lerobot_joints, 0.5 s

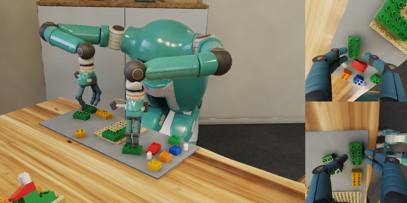R joints 111 75 -78 129 92 -82 -92, 415 -176 43, 0 0 -100, -99 15 0, 40, tips 0 -29 145, 12 28 146, -12 28 146. L joints 114 56 -77 77 -86 88 -115, 617 182 57, 0 0 -100, -94 -33 0, 40, tips 0 29 145, 12 -29 146, -12 -29 146. Torso joints 331. Base. Camera 1433 666 552, -83 -43 -36, -47 88 3
{"right_j1.pos": 110.9, "right_j2.pos": 75.0, "right_j3.pos": -77.8, "right_j4.pos": 128.6, "right_j5.pos": 92.2, "right_j6.pos": -82.3, "right_j7.pos": -92.4, "right_grip.pos": 32, "right_thumb_x.pos": 0.0, "right_thumb_y.pos": -29.1, "right_thumb_z.pos": 144.9, "right_index_x.pos": 11.5, "right_index_y.pos": 28.1, "right_index_z.pos": 146.3, "right_middle_x.pos": -11.5, "right_middle_y.pos": 28.3, "right_middle_z.pos": 146.3, "left_j1.pos": 114.0, "left_j2.pos": 56.5, "left_j3.pos": -76.7, "left_j4.pos": 76.9, "left_j5.pos": -86.1, "left_j6.pos": 88.1, "left_j7.pos": -114.9, "left_grip.pos": 32, "left_thumb_x.pos": 0.0, "left_thumb_y.pos": 29.0, "left_thumb_z.pos": 145.3, "left_index_x.pos": 11.5, "left_index_y.pos": -28.5, "left_index_z.pos": 146.1, "left_middle_x.pos": -11.5, "left_middle_y.pos": -28.5, "left_middle_z.pos": 146.1, "t1.pos": 330.7, "forward.pos": 0.0, "left.pos": 0.0, "turn_left.pos": 0.0}

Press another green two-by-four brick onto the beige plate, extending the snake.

{"right_j1.pos": 111.8, "right_j2.pos": 74.9, "right_j3.pos": -80.3, "right_j4.pos": 128.6, "right_j5.pos": 91.2, "right_j6.pos": -80.6, "right_j7.pos": -92.4, "right_grip.pos": 28, "right_thumb_x.pos": 0.0, "right_thumb_y.pos": -26.1, "right_thumb_z.pos": 144.9, "right_index_x.pos": 11.5, "right_index_y.pos": 24.2, "right_index_z.pos": 146.3, "right_middle_x.pos": -11.5, "right_middle_y.pos": 24.3, "right_middle_z.pos": 146.3, "left_j1.pos": 114.4, "left_j2.pos": 56.7, "left_j3.pos": -76.6, "left_j4.pos": 77.1, "left_j5.pos": -86.0, "left_j6.pos": 88.4, "left_j7.pos": -114.8, "left_grip.pos": 32, "left_thumb_x.pos": 0.0, "left_thumb_y.pos": 29.3, "left_thumb_z.pos": 145.4, "left_index_x.pos": 11.5, "left_index_y.pos": -28.9, "left_index_z.pos": 146.2, "left_middle_x.pos": -11.5, "left_middle_y.pos": -28.9, "left_middle_z.pos": 146.2, "t1.pos": 327.7, "forward.pos": 0.0, "left.pos": 0.0, "turn_left.pos": 0.0}
